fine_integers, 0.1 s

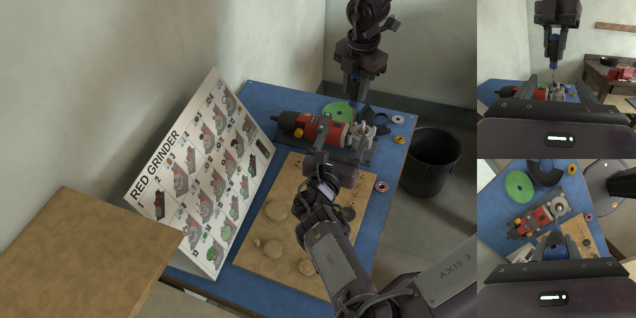R 422 -174 222, 2 5 -100, -90 44 0, 33. L 411 -53 192, 0 -100 1, -100 0 0, 75. Base. Camera 268 607 898, 36 -55 -75, -90 -43 -12
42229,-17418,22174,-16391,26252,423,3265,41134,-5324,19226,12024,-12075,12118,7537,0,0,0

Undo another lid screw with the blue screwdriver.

42207,-17458,21822,-22624,21296,481,37,41211,-5360,19192,12032,-12070,12106,7537,-2,-5,0
